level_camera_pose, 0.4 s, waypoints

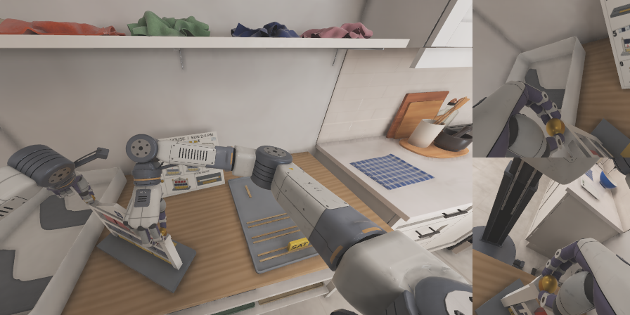R -202 406 232, 0 100 0, 6 0 -100, 18, tips 15 30 124, 24 64 125, 6 63 125, -10 41 64, -21 39 58. L -484 404 347, 0 100 0, 76 0 -65, 18, tips 16 -30 124, 24 -62 125, 6 -63 125, -10 -41 57, -22 -41 52. Base. Head -22 35. Camera 647, 0 57 82, 100 0 0
R449601308500600500506500400018t500500500i500500500m500500500r500500500l500500500 L379601337500600500576500435018t500500500i500500500m500500500r500500500l500500500 B500500500 E500500

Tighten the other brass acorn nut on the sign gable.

R450601308500600500485500401003t502521493i498486495m500489496r500500495l501501497 L379601337500600500560500420003t501484495i498508497m500508497r500498499l500499500
